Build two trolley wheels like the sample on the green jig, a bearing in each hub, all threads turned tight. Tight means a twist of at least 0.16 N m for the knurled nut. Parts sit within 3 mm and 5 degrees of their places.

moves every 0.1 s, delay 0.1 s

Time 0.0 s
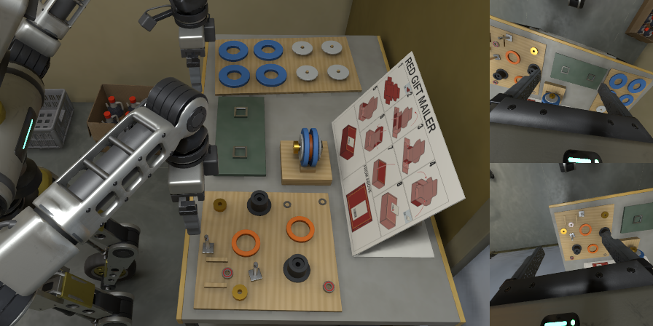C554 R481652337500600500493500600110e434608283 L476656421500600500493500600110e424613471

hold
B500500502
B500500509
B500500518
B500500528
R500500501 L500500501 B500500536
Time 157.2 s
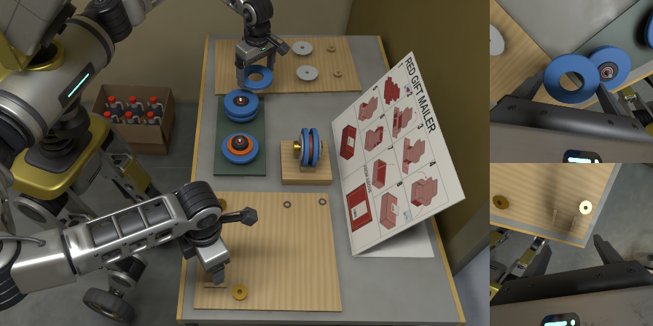C554 R484698329500600500549500413081e419636299 L509706471500600500423500437098e462650525

L489495448
L489495449
L490496450
L490497452e525490465
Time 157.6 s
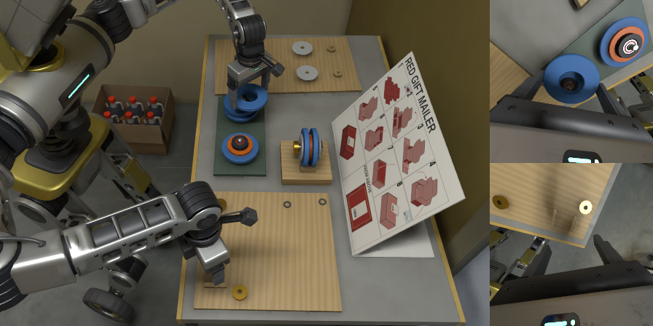C554 R484698329500600500549500413081e419636299 L504704448500600500423500437098e475647514

L491498456
L492499460
L493501468
L495503475
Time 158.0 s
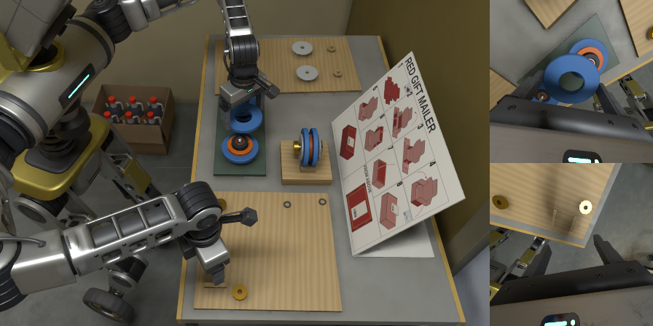C554 R484698329500600500549500413081e419636299 L500703429500600500423500437098e485644499

L496504483
L497504489
L499503494
L500503497
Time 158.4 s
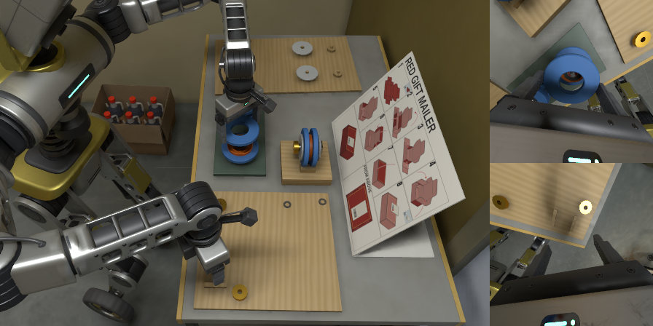C554 R484698329500600500549500413081e419636299 L498705421500600500423500436098e488644492

hold
hold
hold
L500503500
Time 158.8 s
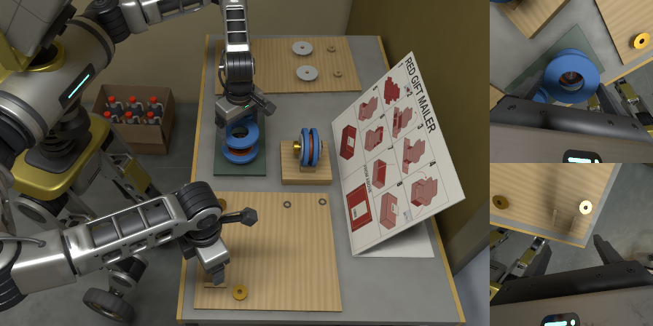C554 R484698329500600500549500413081e419636299 L499706420500600500423500437098e488644491

L500506501
L500510501
L500513501
L501512500
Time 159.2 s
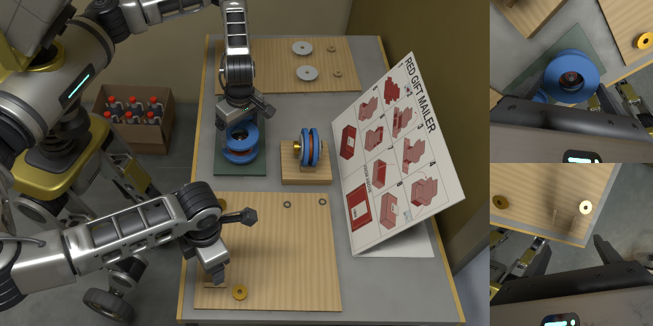C554 R484698329500600500549500413081e419636299 L499709420500600500423500437098e488646491

L500509500500501500500
L500507500500507500500
L500506500500513500500
L500506500500516500500
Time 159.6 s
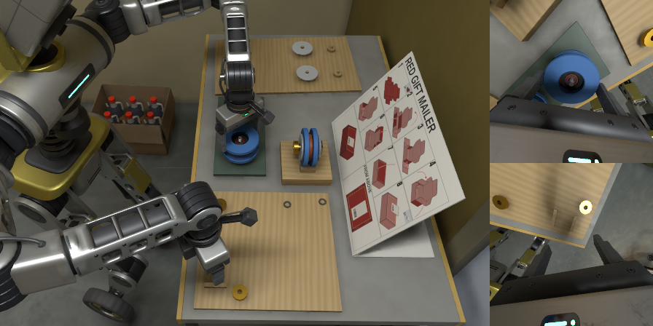C554 R484698329500600500549500413081e419636299 L499713420500600500418500442098e489648491

L500508500500516500500
L500507500500511500500
L500505500
hold
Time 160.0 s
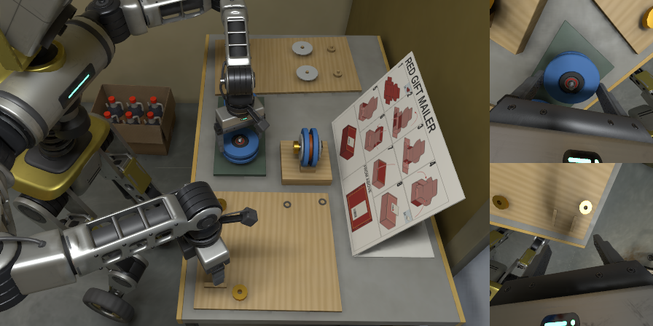C554 R484698329500600500549500413081e419636299 L499716420500600500409500458098e489649491

hold
L500501500500500500512
hold
hold
hold
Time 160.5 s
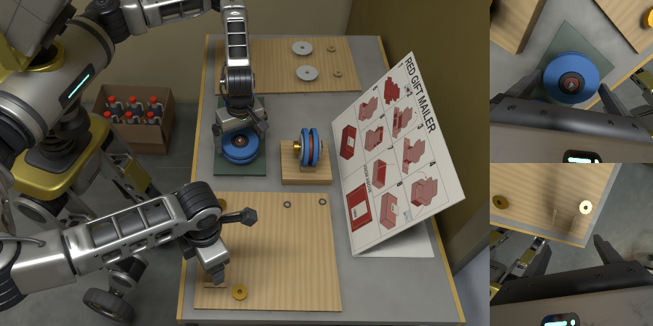C554 R484698329500600500549500413081e419636299 L499716420500600500409500458110e489649491

L500499500
L500493500e499492502
L501485501
L504474506
L509467514500500500474
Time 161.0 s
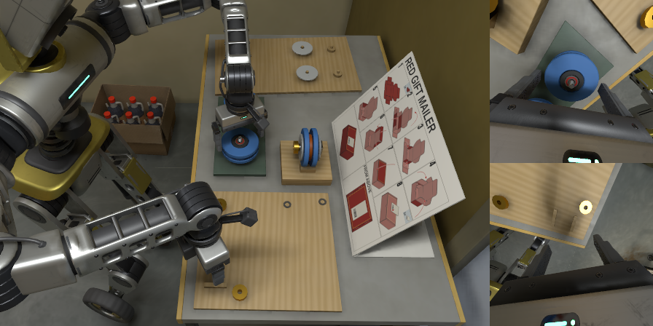C554 R484698329500600500549500413081e419636299 L499713420500600500409500458110e489647491

L518475527
L526488539
L530499545
L530504546
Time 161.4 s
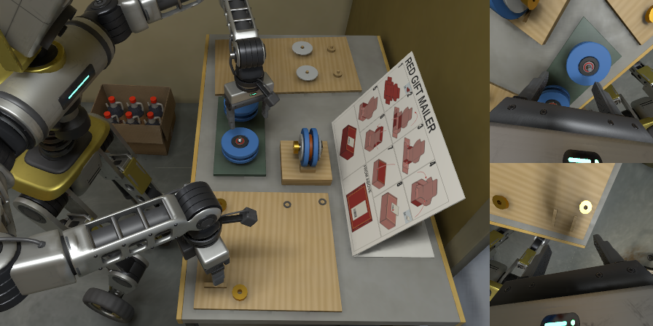C554 R484698329500600500549500413081e419636299 L506703431500600500409500458084e484644500

L530507546
L530507546e486502520
L531507547
L531506546
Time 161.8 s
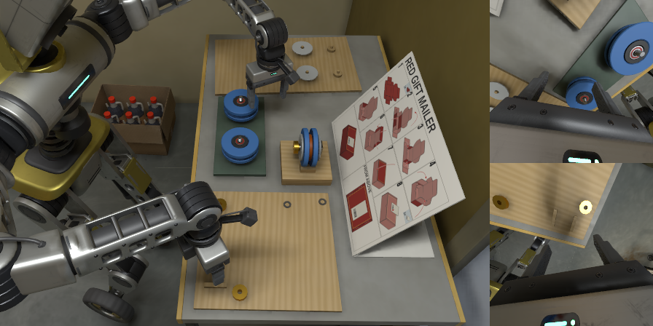C554 R484698329500600500549500413081e419636299 L519706451499600500409499458084e478647510

L530508546
L530507546
L530506546
L530506546
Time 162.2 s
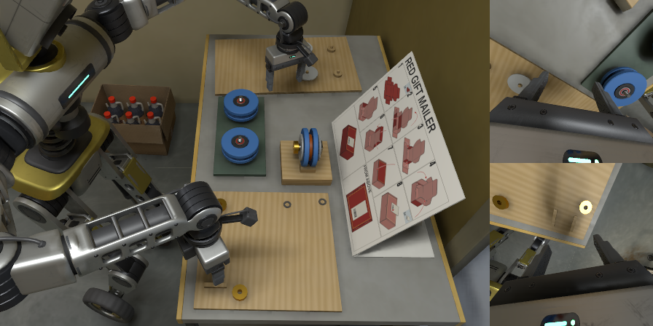C554 R484698329500600500549500413081e419636299 L532709471500600500409500458084e475649514

L531507545
L530509544
L527512539500501499500
L522516532
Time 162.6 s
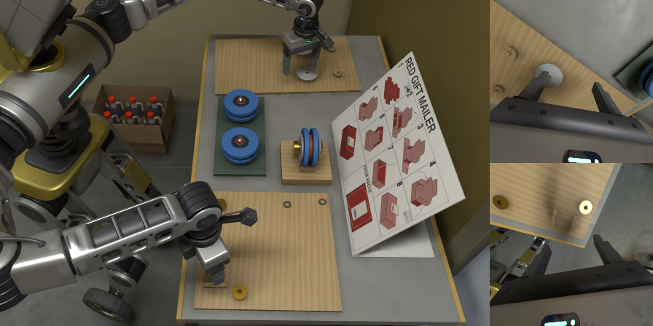C554 R484698329500600500549500413081e419636299 L544712491499600500409499458084e476651513

L514517520
L507515509
L503508502
hold
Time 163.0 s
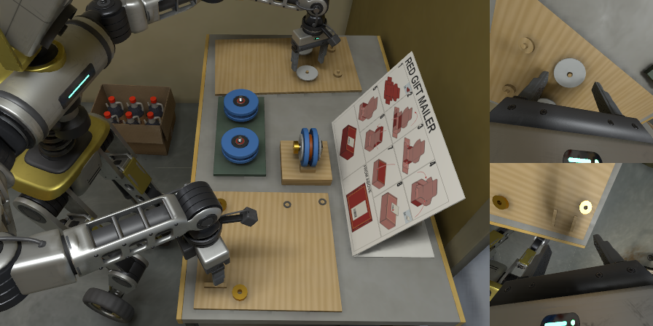C554 R484698329500600500549500413081e419636299 L551718501500600500409500459084e480654508

hold
hold
L500500500
L500501500
L501503500
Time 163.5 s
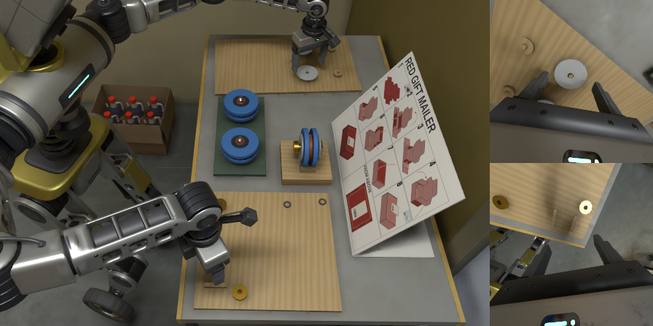C554 R484698329500600500549500413081e419636299 L551719501500600500409500459084e480654508

L501507500
L501512500
L501515500
L500513500
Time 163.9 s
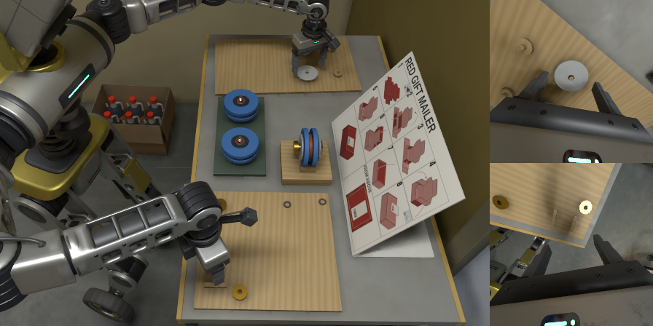C554 R484698329500600500549500413081e419636299 L551722501500600500409500459084e480656507

L500508500
L500504500
hold
L500500500
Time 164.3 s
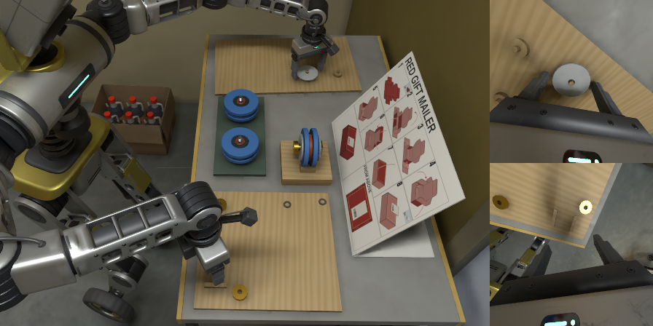C554 R484698329500600500549500413081e419636299 L551726501500600500409500459084e481657507

L500500500500500500479
hold
hold
hold
